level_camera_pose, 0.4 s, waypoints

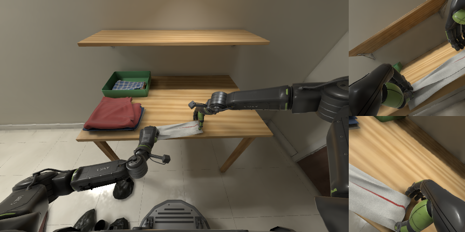R 130 496 428, -8 98 -16, -14 15 98, 68, tips 15 5 125, 21 88 126, 4 88 126, -13 88 121, -28 91 109. L -92 508 363, 14 77 62, 2 63 -78, 0, tips 16 -37 124, 21 -49 125, 4 -46 124, -13 -47 122, -28 -49 109. Base. Head 0 46. Camera 534, 0 72 70, 100 0 0
R533624357492598484486515598068t500500500i500500500m500500500r500500500l500500500 L477627341514577562502563422000t500500500i500500500m500500500r500500500l500500500 B500500500 E500500

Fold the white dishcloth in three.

R533623355492598484486515598068 L477627338514578561502561421000t503472487i498518492m501506496
